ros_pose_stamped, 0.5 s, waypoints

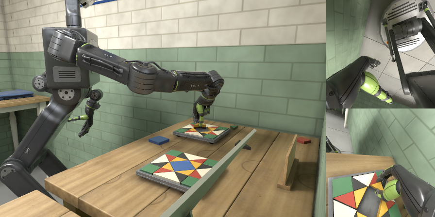R 561 -138 860, 0 0 -100, -7 100 0, 18, tips 15 30 124, 24 62 125, 6 64 126, -10 43 56, -22 42 51. L -62 193 755, -86 -22 -46, -38 -32 87, 96, tips 15 12 123, 21 -106 124, 4 -106 125, -13 -107 122, -28 -104 102. Base. Camera 298 -1105 1135, 10 97 -21, 99 -10 0
right_pose: {position: {x: 0.5611, y: -0.1375, z: 0.8602}, orientation: {x: -0.036, y: 0.999, z: 0.001, w: 0.002}}
right_gripper: {position: 0.0178}
right_thumb: {thumb_x: 0.0154, thumb_y: 0.0299, thumb_z: 0.1244}
right_index: {index_x: 0.0240, index_y: 0.0617, index_z: 0.1252}
right_middle: {middle_x: 0.0060, middle_y: 0.0638, middle_z: 0.1255}
right_ring: {ring_x: -0.0102, ring_y: 0.0426, ring_z: 0.0560}
right_little: {little_x: -0.0219, little_y: 0.0419, little_z: 0.0509}
left_pose: {position: {x: -0.0621, y: 0.1928, z: 0.7550}, orientation: {x: 0.727, y: -0.449, z: -0.362, w: 0.372}}
left_gripper: {position: 0.0960}
left_thumb: {thumb_x: 0.0150, thumb_y: 0.0120, thumb_z: 0.1231}
left_index: {index_x: 0.0211, index_y: -0.1057, index_z: 0.1242}
left_middle: {middle_x: 0.0040, middle_y: -0.1062, middle_z: 0.1253}
left_ring: {ring_x: -0.0125, ring_y: -0.1069, ring_z: 0.1215}
left_little: {little_x: -0.0281, little_y: -0.1044, little_z: 0.1022}
base: {forward: 0.0000, left: 0.0000, turn_left: 0.000}

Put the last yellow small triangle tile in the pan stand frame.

right_pose: {position: {x: 0.5610, y: -0.1377, z: 0.8602}, orientation: {x: -0.036, y: 0.999, z: 0.001, w: 0.002}}
right_gripper: {position: 0.0288}
right_thumb: {thumb_x: 0.0153, thumb_y: 0.0242, thumb_z: 0.1247}
right_index: {index_x: 0.0241, index_y: 0.0685, index_z: 0.1252}
right_middle: {middle_x: 0.0060, middle_y: 0.0692, middle_z: 0.1256}
right_ring: {ring_x: -0.0101, ring_y: 0.0406, ring_z: 0.0581}
right_little: {little_x: -0.0219, little_y: 0.0409, little_z: 0.0528}
left_pose: {position: {x: -0.0622, y: 0.1929, z: 0.7550}, orientation: {x: 0.727, y: -0.450, z: -0.361, w: 0.372}}
